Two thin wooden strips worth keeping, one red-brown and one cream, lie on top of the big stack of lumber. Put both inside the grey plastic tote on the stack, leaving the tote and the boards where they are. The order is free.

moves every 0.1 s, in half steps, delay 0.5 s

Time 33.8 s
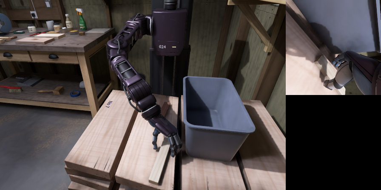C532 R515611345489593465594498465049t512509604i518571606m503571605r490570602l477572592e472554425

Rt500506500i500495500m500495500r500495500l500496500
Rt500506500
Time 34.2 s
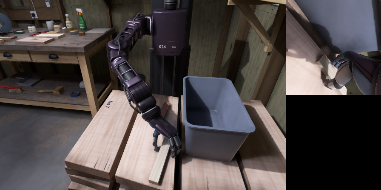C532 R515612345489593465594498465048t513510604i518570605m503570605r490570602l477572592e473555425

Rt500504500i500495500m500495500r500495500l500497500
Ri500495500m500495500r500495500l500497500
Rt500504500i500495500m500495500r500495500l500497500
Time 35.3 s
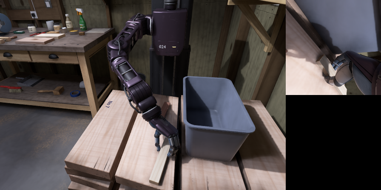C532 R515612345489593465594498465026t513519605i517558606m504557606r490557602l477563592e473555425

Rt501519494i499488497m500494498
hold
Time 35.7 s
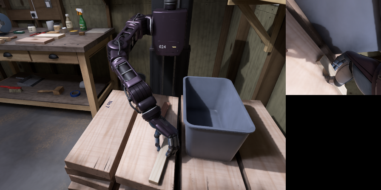C532 R515612345489593465594498465023t513520604i518556605m503556605r490553603l477554592e473555425

hold
hold
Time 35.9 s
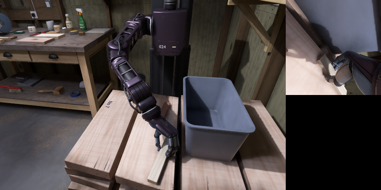C532 R515612345489593465594498465022t513521604i518556605m503556605r489552603l477553592e473555425

hold
R500494500t500523493i500487496m501493498r500495498
R498482500t501526491i500485495
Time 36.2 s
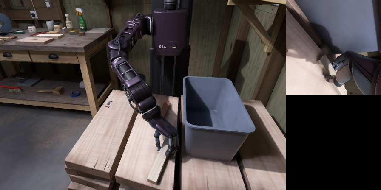C532 R515612345489593465594498465023t513521604i517556605m503556605r489552602l477552592e473555425

R496464496t500524492i500486496e494472498
R494446496t500520494i500488497m500494498
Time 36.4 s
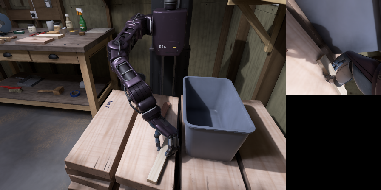C532 R515612345489593465594498465023t513521604i517556605m503556605r489552603l477552592e473555425

R487424491
R483408487500500502500
R477398484t499520494
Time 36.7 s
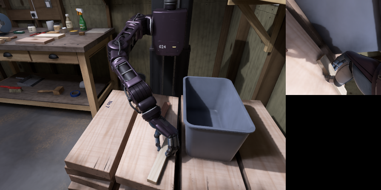C532 R515612345489593465594498465023t513521604i517556605m503556605r489552603l477552592e473555425

R474392480500498502500
R474392480
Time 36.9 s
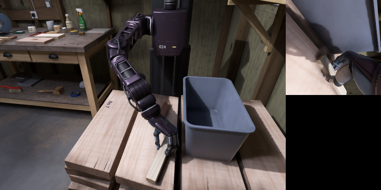C532 R514609344489593465594498465023t513521604i517556605m504556605r489552602l477552592e472553425

R477392482502498502500
R496400496502496504500
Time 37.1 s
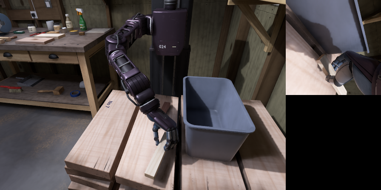C532 R513602343489593465594498465023t513521604i517556606m503556605r489552602l477552592e471548425

R525412518503492508500e518444501
R557438540503490512500i500489496e497444508
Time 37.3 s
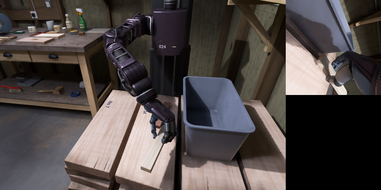C532 R511592342488593465594499465023t513520604i517556606m503556605r489551602l477552592e471543425

R579470558505488512500
R587494566505488510500t500523492i500487496
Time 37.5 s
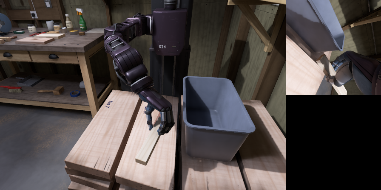C532 R508581339488593465594499466023t513520604i517556606m503556605r489551602l477552592e473539424

R591506569505488510500t500526491i500486496m500493498r501495498
R593508569505488510500t501529489i500485495m501492497
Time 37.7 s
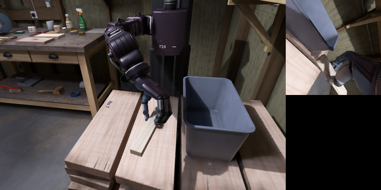C532 R506571338488593466594500467023t513520604i517556606m503556605r489551602l477552592e477534423

R593508569505488510500e522472502
R589508566505488510500e532472500
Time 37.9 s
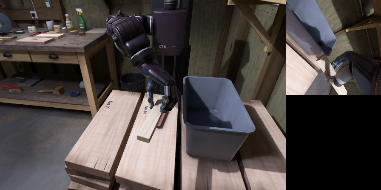C532 R511564342485593466595504470023t513520604i517556606m503556605r489551602l477552592e477528424

R581508560505490508500e534478499
R570506551504492506500t500525491i499486495m500493497
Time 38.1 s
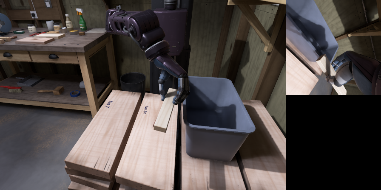C532 R519563348483593467596508474023t513520604i517556605m503556605r489551602l477552592e475525425

R555504542504494506500t500519494i499489496m500493497r500499500
R536502527502496504500t502519494
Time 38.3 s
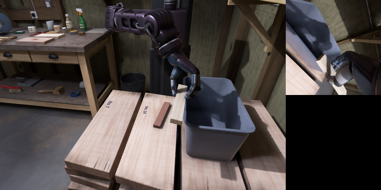C532 R528564355481593468597512478022t513521604i518556606m503556605r489552602l477552592e476523426

R517502515t503519494
R504500506500498500500
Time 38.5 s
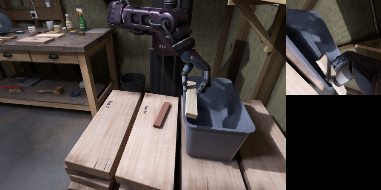C532 R537565362479593468597516483022t513521604i518556605m504556605r489552602l477552592e479519426

hold
Rt504519495
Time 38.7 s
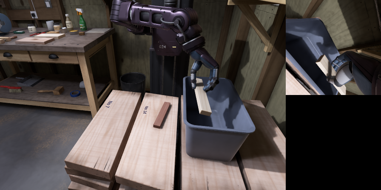C532 R545566367478592469597518486022t511521604i518556606m504557606r490547601l477552592e482518426

R502502502
R504522502499502508500
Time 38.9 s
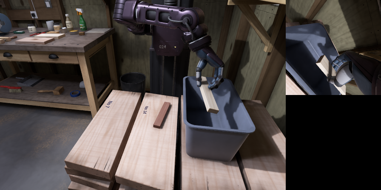C532 R549566370477592470597520487023t510521604i518556605m504558606r490548601l477552592e485517426

R504546502497504516500
R506572502496508524500
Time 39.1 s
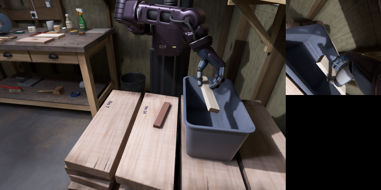C532 R549566370477592470597520488023t510521604i518556605m504558606r490548601l477552592e485517426

R506586502494510529500e539536487
R508600503494510531500t504523492i499487496m499492497e545566481
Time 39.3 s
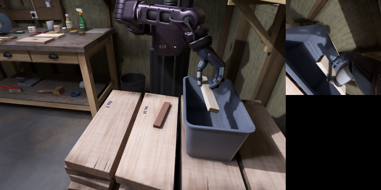C532 R549566370477592470597520488023t511521604i518556605m504557605r490548601l477552592e485517425

R508604503494508531500t504525491i499485496m499491497e543584483
R506600504494506523500t504528489i499484495m500490497e531588488
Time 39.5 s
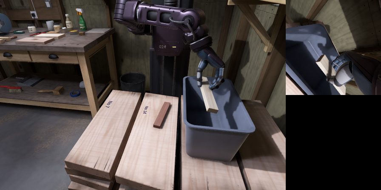C532 R549568370476592469597522488023t512521604i518556605m504557605r490548601l477552592e485518425

R504590502495504514500e523584492
R502574502497502508500i499482494
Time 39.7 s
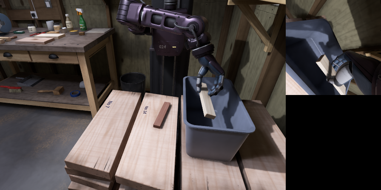C532 R549575370468589469594529485023t512521604i518556605m504557605r490548601l477552592e489519424

R500558502t503526490
R500538502e502548500
